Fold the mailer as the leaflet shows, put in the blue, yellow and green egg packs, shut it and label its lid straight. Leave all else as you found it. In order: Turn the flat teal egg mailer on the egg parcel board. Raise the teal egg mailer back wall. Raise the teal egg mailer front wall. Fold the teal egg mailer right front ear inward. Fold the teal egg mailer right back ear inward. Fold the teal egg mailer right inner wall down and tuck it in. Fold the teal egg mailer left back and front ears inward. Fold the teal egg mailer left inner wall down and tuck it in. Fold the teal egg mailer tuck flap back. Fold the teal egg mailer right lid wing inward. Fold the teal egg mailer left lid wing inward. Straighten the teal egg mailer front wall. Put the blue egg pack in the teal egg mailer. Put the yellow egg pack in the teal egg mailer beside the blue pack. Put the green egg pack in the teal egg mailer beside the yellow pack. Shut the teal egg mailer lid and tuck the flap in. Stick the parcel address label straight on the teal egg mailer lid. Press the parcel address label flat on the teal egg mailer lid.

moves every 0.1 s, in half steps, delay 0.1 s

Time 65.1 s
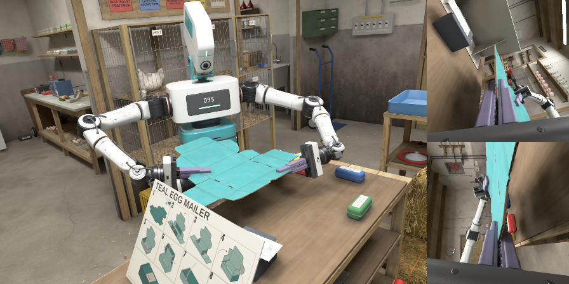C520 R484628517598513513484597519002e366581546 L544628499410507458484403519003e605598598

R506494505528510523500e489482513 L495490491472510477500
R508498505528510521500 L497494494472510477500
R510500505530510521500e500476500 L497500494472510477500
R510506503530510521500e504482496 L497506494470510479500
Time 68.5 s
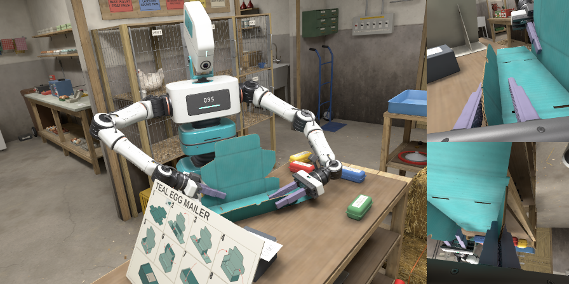C520 R494658519580554525470500595002e386578531 L537656498408528471470499595040e595607588

L483472532503500490500
L482484538503500492500
L479498544
R503506492 L479514548e517496528
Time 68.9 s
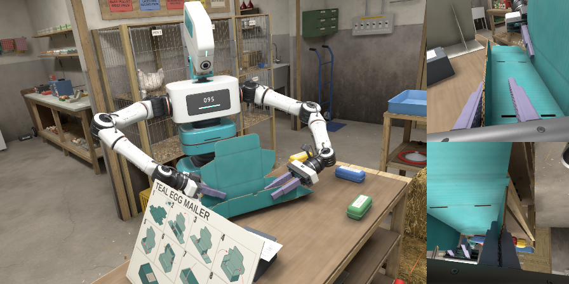C520 R494658520580554527469499595003e386578531 L535651504411535470469500595041e601603594

L477526546
L478534542
L480540536
L485538529
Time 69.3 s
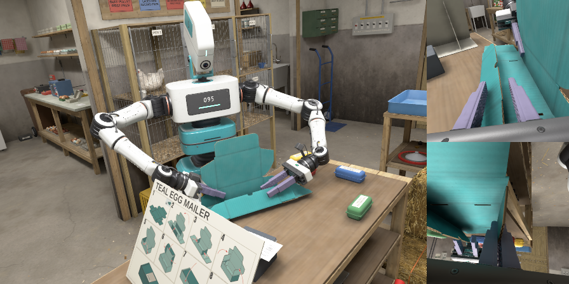C520 R494658521579554529467498594003e387578531 L533655512411535470468501595041e605603601

L485534527
L487534525
L488534523508508499500
hold
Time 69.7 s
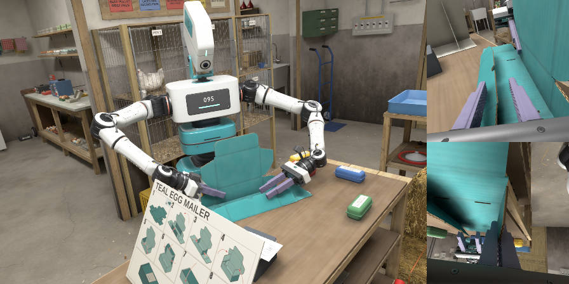C520 R494658521579554529467498594003e387578531 L532657514411533468467503594042e605605603

hold
hold
hold
L488530521
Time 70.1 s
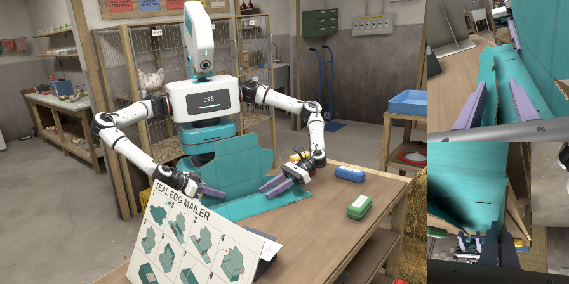C520 R494658521579554529467498594003e387578531 L532657514411532468467504594042e605605603

hold
hold
hold
hold
